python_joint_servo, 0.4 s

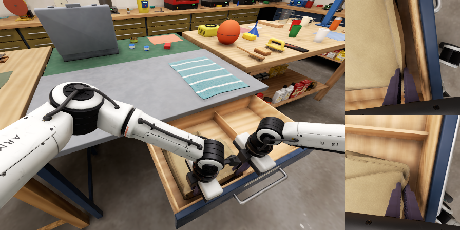R joints 88 44 -117 100 -99 59 121, 458 -222 757, 6 3 -100, -88 -47 -7, 8. L joints 84 -1 -113 92 79 -70 35, 366 -55 756, 6 3 -100, -88 -47 -7, 7. Torso joints 345. Base. Head 6 43. Camera 153 8 1320, 73 7 -68, 10 -100 0
right.servo_j([1.540, 0.776, -2.035, 1.752, -1.729, 1.037, 2.114])
right.gripper.move(0.008)
left.servo_j([1.466, -0.024, -1.966, 1.598, 1.382, -1.219, 0.606])
left.gripper.move(0.007)
torso.move(0.345)
base.move(0.000, 0.000, 0.000)
head.move(0.098, 0.750)

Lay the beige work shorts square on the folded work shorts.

right.servo_j([1.531, 0.762, -2.033, 1.727, -1.708, 1.046, 2.100])
right.gripper.move(0.007)
left.servo_j([1.455, -0.014, -1.964, 1.591, 1.390, -1.207, 0.581])
left.gripper.move(0.004)
head.move(0.100, 0.750)
